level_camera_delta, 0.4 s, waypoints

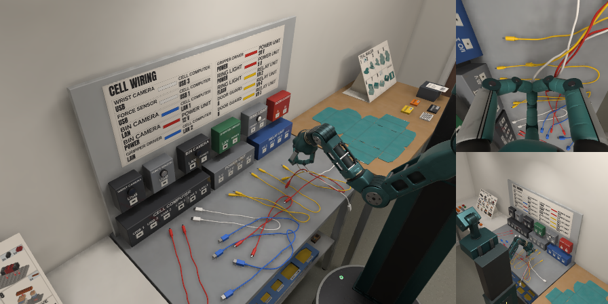R 292 844 1034, -17 97 16, 17 19 -97, 0, tips 0 -7 137, 8 5 138, -7 4 137. Base. Camera 976, 1 61 79, 100 -1 0

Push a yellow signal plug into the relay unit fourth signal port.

R514354502529500529505t500514488i481489482m518489483 B500500500
